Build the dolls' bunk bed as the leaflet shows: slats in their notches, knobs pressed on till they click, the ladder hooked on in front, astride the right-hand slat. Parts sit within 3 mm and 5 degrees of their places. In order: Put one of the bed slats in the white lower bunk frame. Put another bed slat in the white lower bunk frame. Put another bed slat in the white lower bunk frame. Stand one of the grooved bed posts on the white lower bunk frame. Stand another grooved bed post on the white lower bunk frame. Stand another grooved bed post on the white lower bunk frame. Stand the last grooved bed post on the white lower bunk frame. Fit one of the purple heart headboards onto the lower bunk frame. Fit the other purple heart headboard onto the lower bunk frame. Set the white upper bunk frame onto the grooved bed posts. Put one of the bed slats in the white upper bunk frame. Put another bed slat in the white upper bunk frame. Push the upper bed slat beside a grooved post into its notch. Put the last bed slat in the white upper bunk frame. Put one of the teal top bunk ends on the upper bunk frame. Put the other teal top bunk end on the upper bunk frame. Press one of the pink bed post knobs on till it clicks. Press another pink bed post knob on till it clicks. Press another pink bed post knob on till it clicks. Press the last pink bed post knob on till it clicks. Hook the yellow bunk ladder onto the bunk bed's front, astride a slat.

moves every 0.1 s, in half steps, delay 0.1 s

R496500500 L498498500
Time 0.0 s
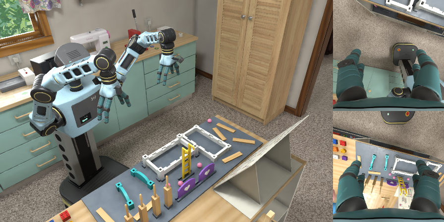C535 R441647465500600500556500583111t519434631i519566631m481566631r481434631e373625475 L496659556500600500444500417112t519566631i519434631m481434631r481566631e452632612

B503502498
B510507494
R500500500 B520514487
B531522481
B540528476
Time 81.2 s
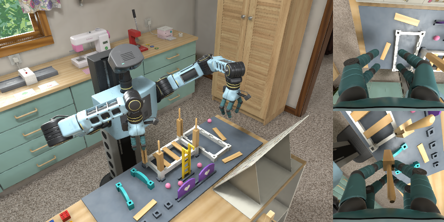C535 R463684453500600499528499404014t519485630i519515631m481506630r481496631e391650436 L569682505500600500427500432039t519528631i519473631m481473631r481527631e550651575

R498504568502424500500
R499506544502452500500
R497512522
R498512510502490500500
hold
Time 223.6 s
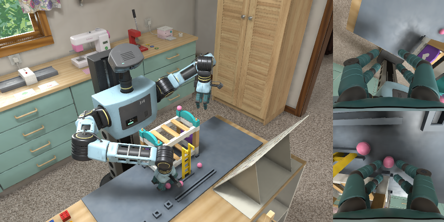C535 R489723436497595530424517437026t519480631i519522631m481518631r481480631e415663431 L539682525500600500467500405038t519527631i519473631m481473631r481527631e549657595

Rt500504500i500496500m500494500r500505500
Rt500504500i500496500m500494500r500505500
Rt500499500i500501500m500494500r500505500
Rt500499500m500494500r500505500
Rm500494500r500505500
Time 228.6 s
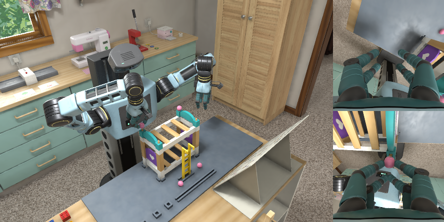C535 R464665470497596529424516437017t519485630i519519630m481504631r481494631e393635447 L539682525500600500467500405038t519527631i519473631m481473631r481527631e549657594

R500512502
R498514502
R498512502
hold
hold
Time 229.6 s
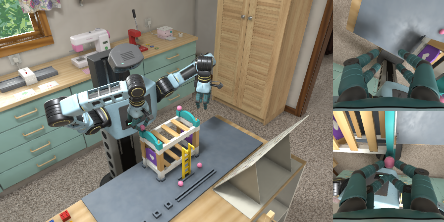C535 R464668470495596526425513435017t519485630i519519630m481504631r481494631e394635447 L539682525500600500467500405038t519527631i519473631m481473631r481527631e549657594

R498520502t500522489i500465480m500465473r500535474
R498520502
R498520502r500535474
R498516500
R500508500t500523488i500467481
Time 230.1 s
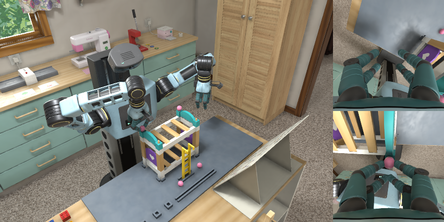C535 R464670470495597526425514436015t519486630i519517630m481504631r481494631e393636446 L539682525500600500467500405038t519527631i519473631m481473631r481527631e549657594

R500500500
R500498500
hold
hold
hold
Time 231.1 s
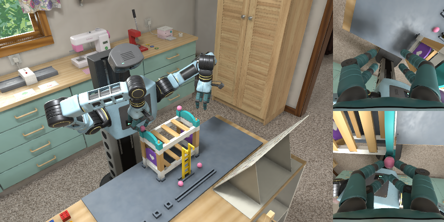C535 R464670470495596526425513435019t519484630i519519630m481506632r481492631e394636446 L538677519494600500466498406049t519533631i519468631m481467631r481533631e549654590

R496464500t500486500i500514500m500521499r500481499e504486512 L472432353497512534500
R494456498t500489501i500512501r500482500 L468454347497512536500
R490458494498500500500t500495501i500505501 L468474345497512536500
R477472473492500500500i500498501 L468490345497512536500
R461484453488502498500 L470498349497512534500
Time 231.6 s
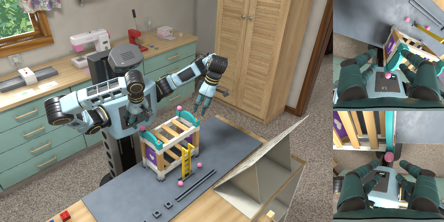C535 R463663469495597526425513435042t519472631i519530631m481526631r481474631e394634448 L532666490471596501460489409051t519533631i519467631m481467631r481533631e545644563

R452496443484502496500m500501500 L473502377497510528500
R450502443484502498500 L478504411497506520500
R453506447486500498500e458518495 L484504442500504514500e448508423
R457508451486500498500 L487508456502504514500e434490434
R454520443484500498500 L493504464498504510500e428482444
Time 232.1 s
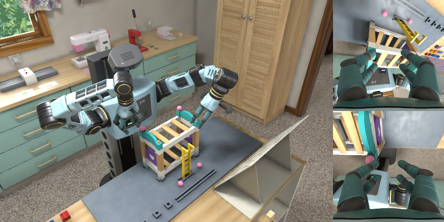C535 R455663458497599517424509435038t519473631i519527631m481527631r481473631e387637447 L528667469455589504457482411051t519533631i519467631m481467631r481533631e535647537

R438544422478502497500 L495504470e447488459
R430568412476502497500 L497522480e480496487
R434586420478500497500 L498562492e517498518
R452586441482500498500 L500606498
R471570467 L502642504e561520544
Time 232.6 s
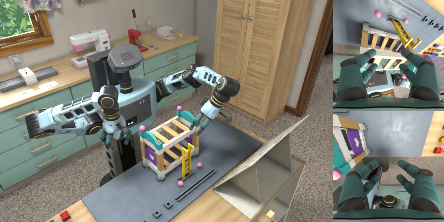C535 R443674443500600504424502435038t519473631i519527631m481527631r481473631e374646444 L526673464452588504456480412051t519533631i519467631m481467631r481533631e527645531

R488548486 L502662504e561534536
R496526498 L500668506e555544524
L498654504e546550513
L498620504e536548507
L498580504
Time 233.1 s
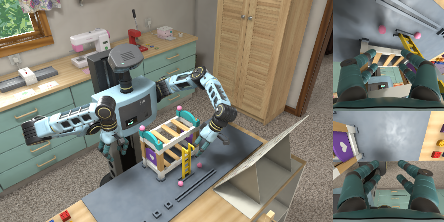C535 R441682440500600500424500435038t519473631i519527631m481527631r481473631e369653442 L527704464452588504456480412051t519533631i519467631m481466631r481533631e538651537

L500542504
hold
hold
L500500502
hold
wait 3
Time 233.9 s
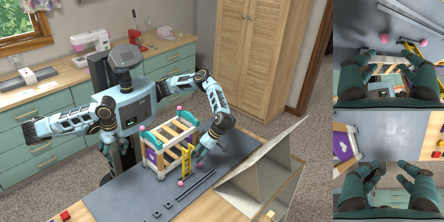C535 R441682440500600500424500435038t519473631i519527631m481527631r481473631e369653442 L527711464452588503457480412051t519533631i519467631m481466631r481533631e541655538

hold
L500498504
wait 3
L500514504t500495500i500505500m500505500r500495500
L502530504
L502546504t500495500i500505500m500505500r500495500
L502554502t500495500i500505500m500505500r500494500
L500550502t500495500i500505500m500505500r500494500
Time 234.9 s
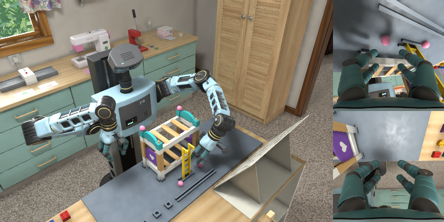C535 R441682440500600500424500435038t519473631i519527631m481527631r481473631e369653442 L527715464452588503457480412042t519529631i519471631m481471631r481529631e542657538

L498540502t500495500i500505500m500506500r500494500
L498524504t500495500i500505500m500506500r500494500
L500512504t500495500i500505500m500506500r500494500
Lt500495500i500505500m500506500r500494500
Lt500495500i500505500m500506500r500494500
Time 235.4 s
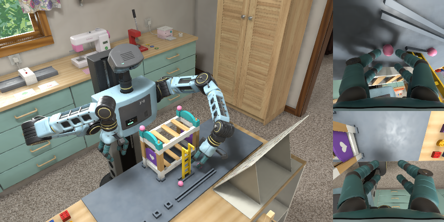C535 R441682440500600500424500435038t519473631i519527631m481527631r481473631e369653442 L527722464452588504456480412027t519521631i519478631m481479631r481521631e543660537

Lt500495500i500505500m500506500r500494500
Lt500495500i500505500m500506500r500494500
Lt500500499i500499500m500506500r500494500
Lm500506500r500494500
Lm500506500r500494500
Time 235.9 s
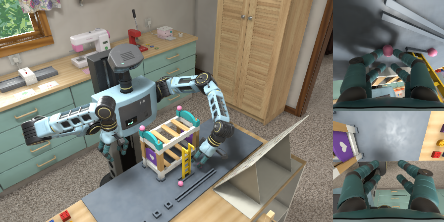C535 R441682440500600500424500435038t519473631i519527631m481527631r481473631e369653442 L527722464452588503457480412019t519517632i519481632m481487631r481512631e543660537

Lm500506500r500494500
Li500502499m500502499r500498499
Lt500496499i500508498m500506497r500494497
Lt500493498i500513496m500511494r500489494
Lt500491497i500515495m500513493r500487493
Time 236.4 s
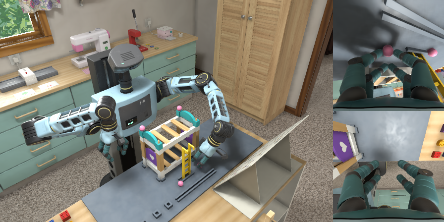C535 R441682440500600500424500435038t519473631i519527631m481527631r481473631e369653442 L527722464452588503457480412020t519517630i519481631m481493631r481506631e543660537

hold
Lt500491497r500487494
L500490502
L500472502i500514495
L500436502
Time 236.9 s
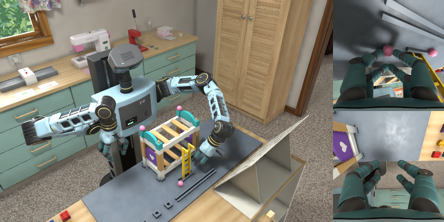C535 R441682440500600500424500435038t519473631i519527631m481527631r481473631e369653442 L527722464452588503457480412017t519516630i519483631m481494630r481505630e543660537

L500394502e482462502
L500358502e474452499
L498334502e464448493
L498322502e456452483
L498318504e449458471
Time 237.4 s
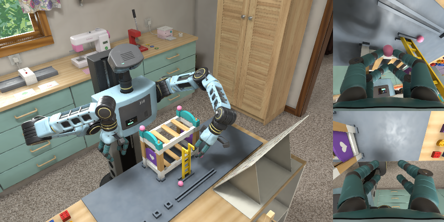C535 R441682440500600500424500435038t519473631i519527631m481527631r481473631e369653442 L527702464453588503457480412017t519516630i519483631m481494630r481505630e540652538

L496324516e449462473
L491338536e458460489
L486368564
L483410594
R502498504 L481450604
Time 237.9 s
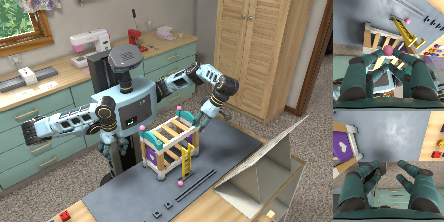C535 R440682439500600500424500435038t519473631i519527631m481527631r481473631e369653442 L526669468453588503457480412017t519516630i519483631m481494630r481505630e532643537

L483482598
L488500572
L493508542
L495508520
L498506508
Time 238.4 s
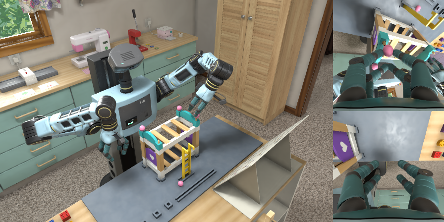C535 R441682440500600500424500435038t519473631i519527631m481527631r481473631e369653442 L524664484453588503457479412017t519515630i519483631m481494630r481505630e537638554

hold
hold
hold
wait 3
L500502504496498502500
L500506506490494506500
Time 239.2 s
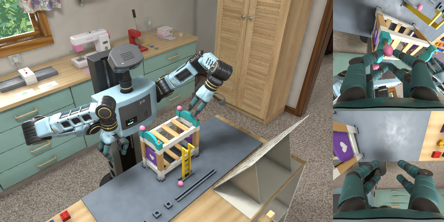C535 R441682440500600500424500435038t519473631i519527631m481527631r481473631e369653442 L523664485452588503457480412017t519515630i519483631m481494630r481505630e538638555

L502508506488492508500
L502510506
L502512504
L500514502
Le500498502
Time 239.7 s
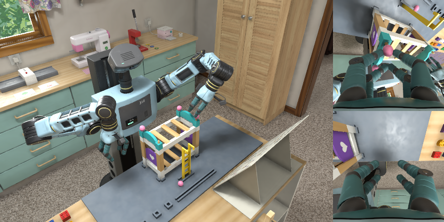C535 R441682440500600500424500435038t519473631i519527631m481527631r481473631e369653442 L524666485449586497460474412017t519515630i519483631m481494630r481505630e540640560

L498506502
hold
hold
hold
L500508502t500489496i500518493m500516492r500484491
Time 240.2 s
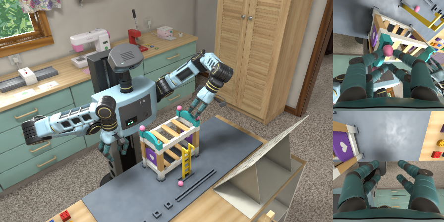C535 R441682440500600500424500435038t519473631i519527631m481527631r481473631e369653442 L523668485449586497461474412017t519515630i519483631m481494630r481505630e540639560

L500516502t500482491i500529485m500526483r500474482
L500522502t500478488i500535479m500532477r500468476
L500524502t500478489
Li500534481
L500518500i500532482
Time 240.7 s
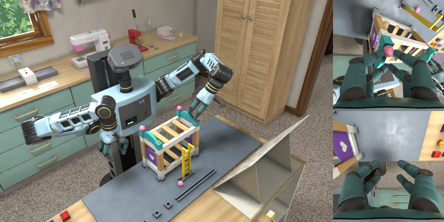C535 R440682440500600500424500435038t519473631i519527631m481527631r481473631e369653442 L523669485450586496461473412015t518516630i519485629m481495630r481504630e541640561

L500508500i500533481
L500502500
L498500500
hold
L498502502
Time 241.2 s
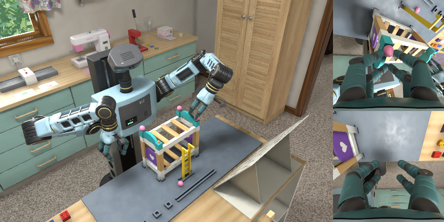C535 R441682440500600500424500435038t519473631i519527631m481527631r481473631e369653442 L524669485450586496460473412015t518516630i519485629m481495630r481504630e541640560

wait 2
L500496502
L500488502
L498484502
L498480502
L498480502
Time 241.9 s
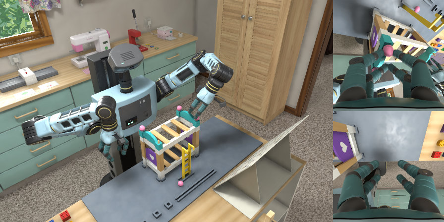C535 R441682440500600500424500435038t519473631i519527631m481527631r481473631e369653442 L524668485449586497461474412015t519515630i519484630m481495630r481504630e541640560

L498482502i500535480
L500488502
L500492502
hold
hold
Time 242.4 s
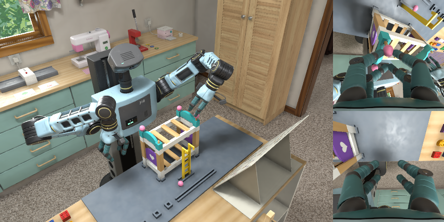C535 R441682440500600500424500435038t519473631i519527631m481527631r481473631e369653442 L524665485449586497461474412015t519515629i519484630m481495630r481504630e540639559

hold
hold
Li500535479
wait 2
L500502502
L500504502500502500500
L500508502502502500500
L500512502
L500514502
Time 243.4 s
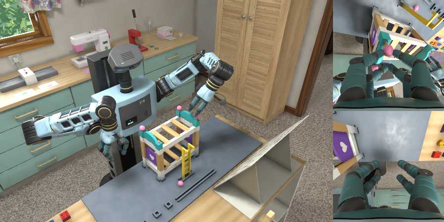C535 R441682440500600500424500435038t519473631i519527631m481527631r481473631e369653442 L524665485449586498460474412015t519515629i519484630m481495630r481504630e540639559

L500514502
L500510502
hold
Li500535478
hold
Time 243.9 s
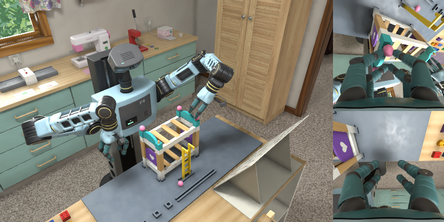C535 R441682440500600500424500435038t519473631i519527631m481527631r481473631e369653442 L524668485449586498460474412015t519515629i519484630m481495630r481504630e541640559

hold
L498508502
L498516502
L498524504e502502504
L500528502
L500526502
L500522500t500476489i500533481
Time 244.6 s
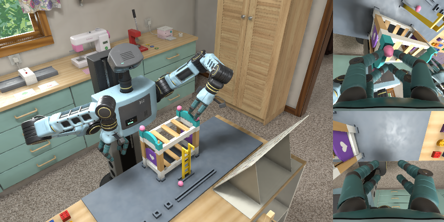C535 R441682440500600500424500435038t519473631i519527631m481527631r481473631e369653442 L523669485449586498460474412015t518516630i519485629m481495630r481504630e541640560

R502500500 L500510500
L500500500
L500498500
hold
hold
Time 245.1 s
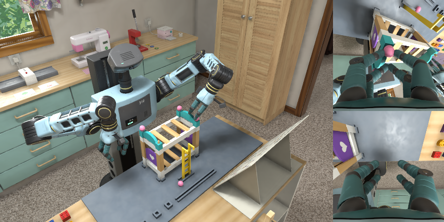C535 R441682440500600500424500435038t519473631i519527631m481527631r481473631e369653442 L524669485450586498460474412015t518517630i519486629m481495630r481504630e541640560

hold
L498494502
L500488500
L500484500
L500480502t500477489i500534479
